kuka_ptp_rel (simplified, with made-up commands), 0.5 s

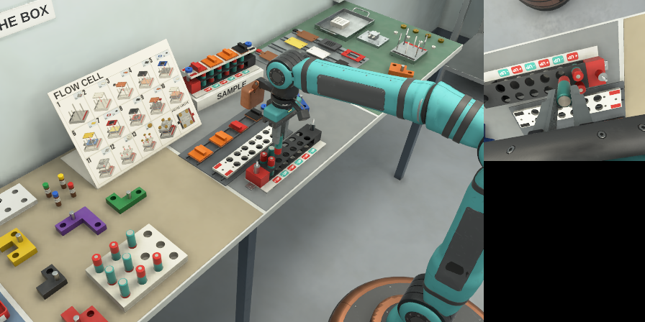R joints -21 -4 105 0 80 4, 574 196 139, 0 0 -100, -30 96 0, 20. Camera -273 859 1030, 62 -40 -68, -51 -86 3

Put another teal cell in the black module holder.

PTP_REL {A1 0.23, A2 0.11, A3 1.39, A4 0.00, A5 -1.51, A6 -0.23}
GRIP(11.8)
